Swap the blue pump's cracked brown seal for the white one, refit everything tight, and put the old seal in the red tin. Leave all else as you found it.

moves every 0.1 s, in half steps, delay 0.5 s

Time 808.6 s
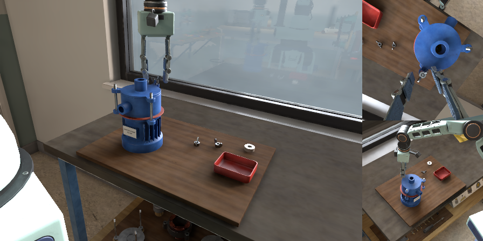C526 R484556438500600500400500491042e484453356

hold
hold
R500500500500454500485
R500500500500406500500
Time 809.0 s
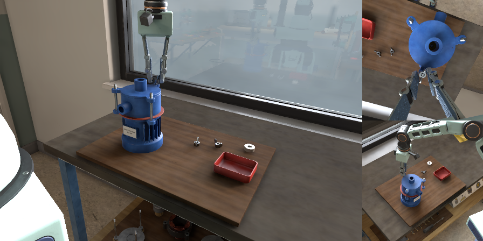C526 R484555438500600500400500496023e484452356

R501500499500388500500
R500500500501390499500
R500500500501388499500e530518495
R500500500499388499500
R500500500500386500500
R500500500500398500500
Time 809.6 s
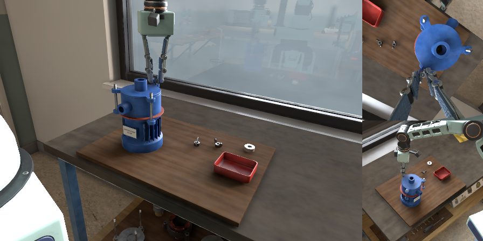C526 R484556438499600500412500453017e487454356

R500496500500436500500
R500494500
R500494500
hold
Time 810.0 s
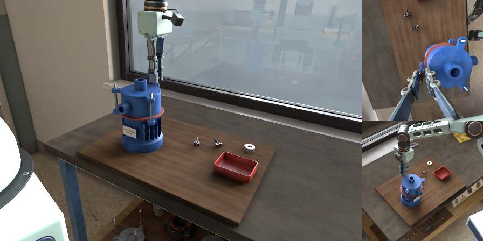C526 R484556438500600500477500403016e493458355

R500500500
hold
R500498500
R500484500
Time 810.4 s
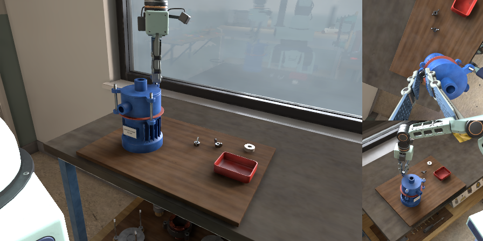C526 R484555438500600500516500401016e494459354

R503470500
R516464498500510500500
R533468498500522500500
R557502497500538500500
R578542495500550500500
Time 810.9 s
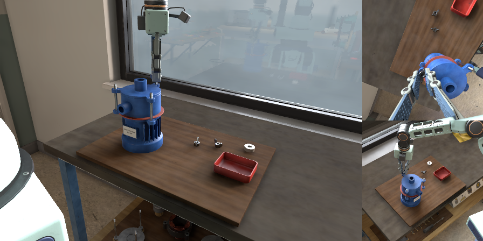C526 R484553438500600500516500401016e494458354

R588568496500556500500e534538502
R590578496500560500500e534546505
R590580496500560500500
R589578498501558499500
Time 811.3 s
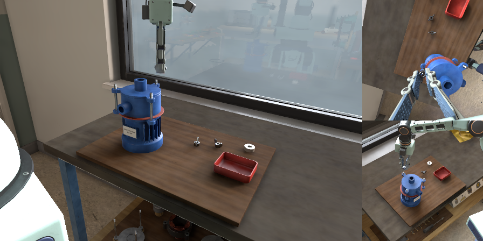C526 R491548437500600500499500400016e495457352

R588578496501558499500
R589580495501558499500
R586584495501556499500
R576586496501550499500
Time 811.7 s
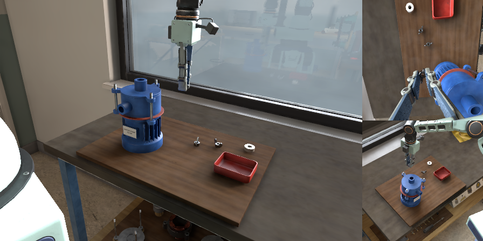C526 R511565436499600499456499410016e502467354

R552584498501534499500
R528580500501520499500
R510558501
R500536500
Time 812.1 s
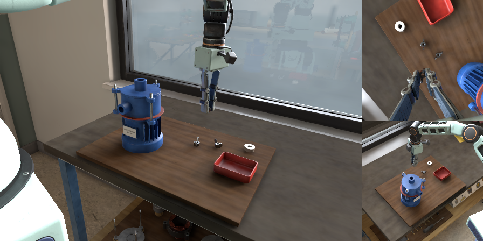C526 R530583435499600500422499438016e506481357

R500516500
R500504500
hold
hold
